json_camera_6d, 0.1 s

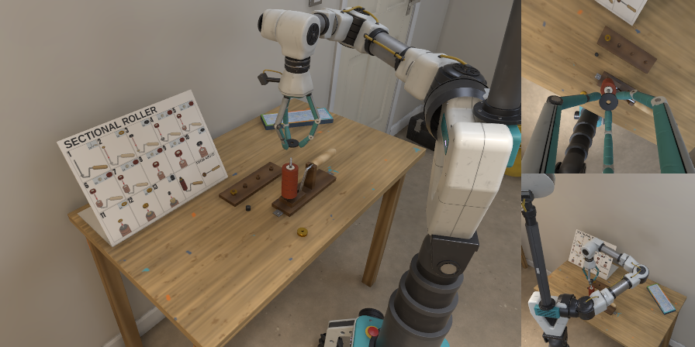R 83 -84 1044, -1 81 59, 68 -43 60, 35, tips 0 -23 199, 21 13 199, -21 13 199. Base. Camera 1555, 1 -80 -59
{"arm": {"position": [0.083, -0.084, 1.044], "rotation": [-0.737, -0.408, 0.539, 0.676, -0.429, 0.599], "gripper": 0.035, "thumb": [0.000, -0.023, 0.199], "index": [0.021, 0.013, 0.199], "middle": [-0.021, 0.013, 0.199]}, "base": [0.000, 0.000, 0.000]}

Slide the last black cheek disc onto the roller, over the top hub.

{"arm": {"position": [0.083, -0.054, 1.067], "rotation": [-0.737, -0.407, 0.540, 0.676, -0.428, 0.600], "gripper": 0.020, "thumb": [0.000, -0.020, 0.198], "index": [0.016, 0.010, 0.198], "middle": [-0.017, 0.010, 0.198]}, "base": [0.000, 0.000, 0.000]}
